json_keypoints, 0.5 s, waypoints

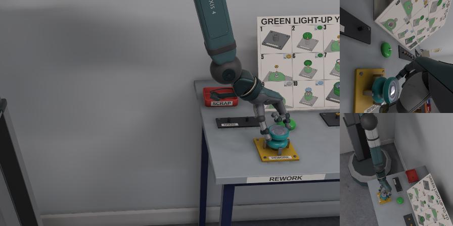R 673 -73 66, 26 -45 -85, 88 48 1, 44, tips 15 6 124, 15 87 126, 6 44 74. Camera 263 -808 627, 14 83 -53, 98 -17 -2
{"arm": {"points": [641.9, -18.3, 167.9, 645.0, -88.0, 65.2, 701.2, -57.1, 65.9], "thumb": [15.3, 6.2, 124.3], "index": [14.6, 87.1, 125.5], "middle": [6.2, 43.7, 74.0]}}

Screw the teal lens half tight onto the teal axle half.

{"arm": {"points": [605.7, -0.4, 135.3, 646.6, -93.4, 63.7, 694.4, -50.0, 63.7], "index": [14.7, 87.6, 125.5], "middle": [6.2, 43.4, 74.0]}}
